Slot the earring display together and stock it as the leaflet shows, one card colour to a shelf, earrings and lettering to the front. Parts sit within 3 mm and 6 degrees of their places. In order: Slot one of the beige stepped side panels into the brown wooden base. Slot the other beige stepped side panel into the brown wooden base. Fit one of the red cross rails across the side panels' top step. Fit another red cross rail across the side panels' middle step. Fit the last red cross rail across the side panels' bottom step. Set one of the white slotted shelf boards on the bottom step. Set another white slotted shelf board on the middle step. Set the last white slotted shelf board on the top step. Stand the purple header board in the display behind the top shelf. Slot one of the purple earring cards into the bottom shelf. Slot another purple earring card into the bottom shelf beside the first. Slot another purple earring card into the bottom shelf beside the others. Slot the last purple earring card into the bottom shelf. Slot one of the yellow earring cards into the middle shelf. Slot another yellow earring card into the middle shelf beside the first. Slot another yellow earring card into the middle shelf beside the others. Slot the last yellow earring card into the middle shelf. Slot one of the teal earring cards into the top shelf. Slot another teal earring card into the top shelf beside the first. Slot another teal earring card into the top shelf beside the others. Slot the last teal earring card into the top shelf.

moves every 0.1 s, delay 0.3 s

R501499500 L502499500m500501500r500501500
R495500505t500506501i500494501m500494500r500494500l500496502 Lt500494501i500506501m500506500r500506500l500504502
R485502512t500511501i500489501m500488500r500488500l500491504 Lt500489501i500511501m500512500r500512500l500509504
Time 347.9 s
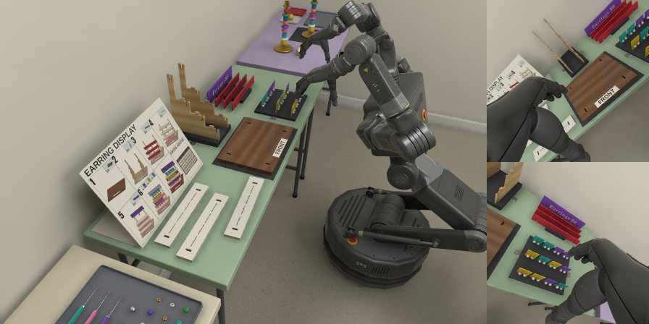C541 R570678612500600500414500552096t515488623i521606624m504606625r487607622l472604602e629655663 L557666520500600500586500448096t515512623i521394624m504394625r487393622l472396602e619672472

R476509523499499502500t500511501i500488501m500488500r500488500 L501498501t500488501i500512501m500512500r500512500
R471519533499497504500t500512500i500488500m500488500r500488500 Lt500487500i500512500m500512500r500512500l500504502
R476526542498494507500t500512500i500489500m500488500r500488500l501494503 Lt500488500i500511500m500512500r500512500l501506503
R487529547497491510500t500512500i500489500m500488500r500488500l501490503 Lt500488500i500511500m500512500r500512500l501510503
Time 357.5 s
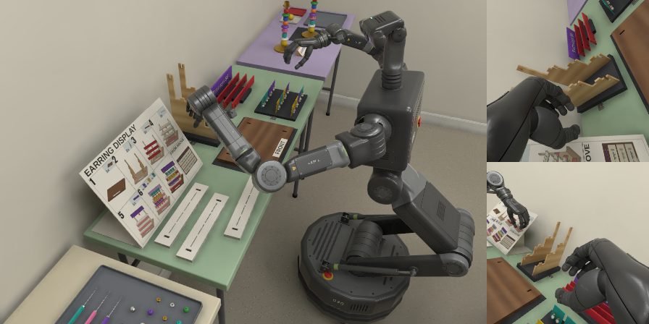C541 R549685617450576459418444495029t515525624i521569626m504569626r488570622l473572609e660694664 L456699538463591518483513402024t515473624i521434625m504434625r488433622l472431609e516698460

L509497537497511510500e496495525
L507497527498508508500
L505497516498505506500
L503498507
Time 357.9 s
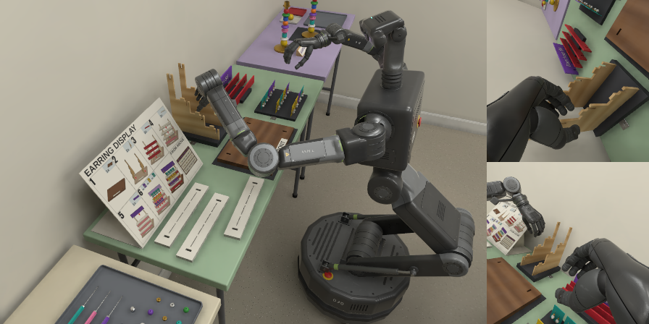C541 R549685618450576459418444495029t515525624i521569626m504569626r488570622l473572609e660694664 L459699560450584521462500408024t515473624i521434625m504434625r488433622l472431609e512695476

hold
L501499499
hold
hold
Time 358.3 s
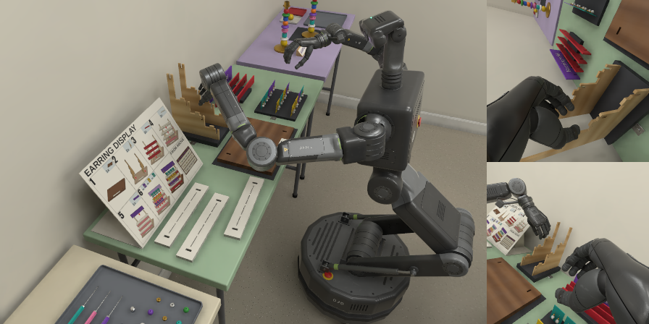C541 R549685618450576459418444495029t515525624i521569626m504569626r488570622l473572609e660694664 L460698567446581522456495410024t515473624i521434625m504434625r488433622l472431609e512693481

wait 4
L493511501
L485523504499499499500
L478535507
L476537509499499499500
L479534508
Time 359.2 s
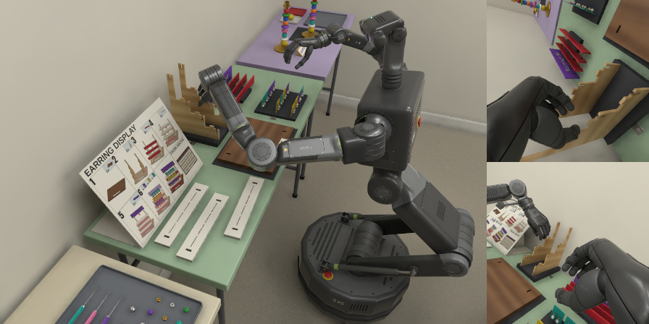C541 R549685618450576459418443495029t515525624i521569626m504569626r488570622l473572609e660694664 L459701567446581522457495410024t515473624i521434625m504434625r488433622l472431609e512694481

L483525506
L490516503
L494508501
L498502500
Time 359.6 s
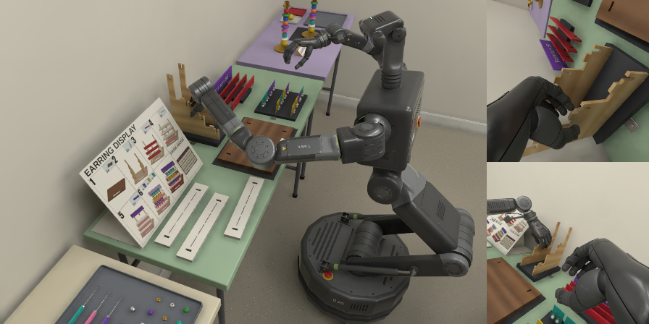C541 R549685618450576459418444495029t515525624i521569626m504569626r488570622l473572609e660694664 L450715571447583520458495410024t515473624i521434625m504434625r488433622l472431609e512698488

hold
L501499499
hold
hold
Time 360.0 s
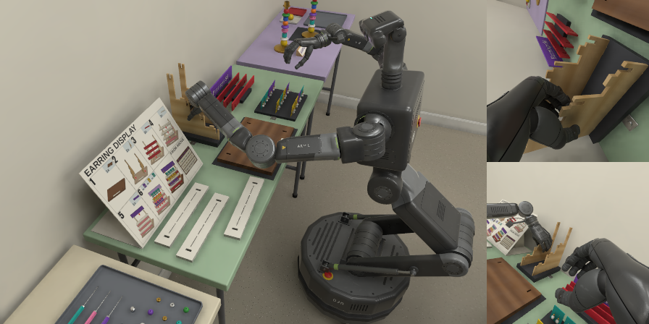C541 R549685618450576459418444495029t515525624i521569626m504569626r488570622l473572609e660694664 L447718572447583520458495410024t515473624i521434625m504434625r488433622l472431609e512699491

L502499497501500500500t500495500i500504500m500505500r500505500l500505500
L503499496
Lt500495500i500504500m500505500r500505500l500505500
Lt500496500i500505500m500505500r500505500l500506500
L501499499t500496500m500505500r500505500l500506500
